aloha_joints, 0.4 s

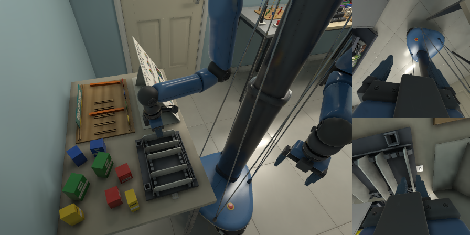R joints 20 -17 113 2 -103 13, 287 -284 65, -11 7 -99, -55 -84 0, 26. L joints 6 -49 144 0 -96 -6, 150 223 153, 0 0 -100, 0 -100 0, 94. Torso joints 845. Base. Camera 645 98 762, -51 -41 -76, -65 76 3
[0.103, -0.854, 2.521, -0.001, -1.668, -0.106, 1.00, 0.350, -0.302, 1.970, 0.031, -1.802, 0.234, 0.28, 0.845, 0.000, 0.000, 0.000]

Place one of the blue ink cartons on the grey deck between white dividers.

[0.102, -0.853, 2.521, -0.001, -1.668, -0.105, 1.00, 0.355, -0.286, 2.018, 0.032, -1.864, 0.244, 0.28, 0.845, 0.000, 0.000, 0.000]
